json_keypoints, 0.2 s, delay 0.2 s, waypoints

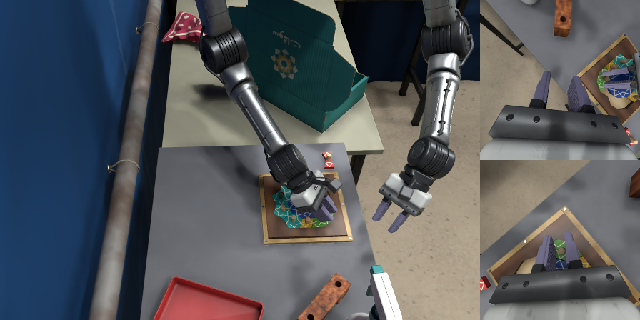R 405 87 49, 34 59 -73, 87 -50 0, 19. L 484 201 123, 42 -48 -77, -75 -66 0, 32. Base. Camera 1063 -152 997, -66 2 -75, 3 100 0
{"right": {"points": [364.3, 15.9, 136.8, 388.6, 96.8, 49.4, 422.0, 77.5, 49.4]}, "left": {"points": [433.0, 259.0, 214.8, 464.4, 183.9, 122.8, 503.4, 218.3, 122.8]}, "base": [0.0, 0.0, 0.000]}

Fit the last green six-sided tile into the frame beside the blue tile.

{"right": {"points": [337.6, 8.0, 176.9, 356.3, 91.2, 88.7, 400.8, 65.3, 88.7]}, "left": {"points": [432.2, 258.8, 214.9, 464.2, 184.0, 122.9, 503.1, 218.5, 123.1]}, "base": [-0.6, 0.0, 0.000]}
